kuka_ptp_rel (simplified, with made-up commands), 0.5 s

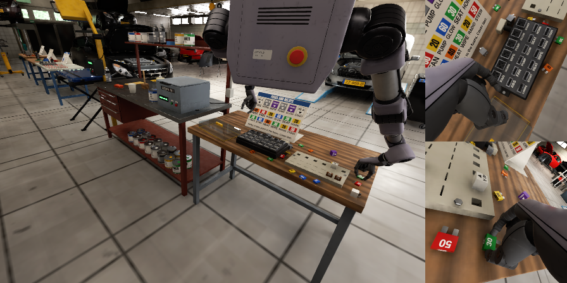R joints 35 26 18 69 -56 -98, 474 -454 10, 0 0 -100, 71 70 0, 14, tips 15 24 124, 22 62 125, 5 43 72, -11 40 63, -27 38 57. L joints 55 -1 32 6 -90 -46, 598 258 217, -46 34 -82, -51 65 56, 24, tips 15 -20 124, 23 -73 125, 5 -44 74, -11 -40 66, -27 -38 59. Torso joints 663. Base. Camera -667 -101 631, 81 38 -46, 44 -90 4

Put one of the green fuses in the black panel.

R: PTP_REL {A1 -15.67, A2 1.92, A3 31.47, A4 -3.45, A5 -4.97, A6 19.16}
R: GRIP(0.2)
R: SET_thumb({thumb_x 1.0, thumb_y -2.8, thumb_z 0.7})
R: SET_index({index_x 0.4, index_y 2.1, index_z 1.2})
R: SET_middle({middle_x 0.0, middle_y 0.1, middle_z -5.0})
R: SET_ring({ring_x -0.1, ring_y 1.0, ring_z -4.9})
R: SET_little({little_x -0.1, little_y 0.5, little_z -3.8})
L: PTP_REL {A1 0.02, A2 -0.04, A3 -0.26, A4 0.01, A5 0.23, A6 0.01}
L: GRIP(23.6)
SET_torso({t1 1.0})
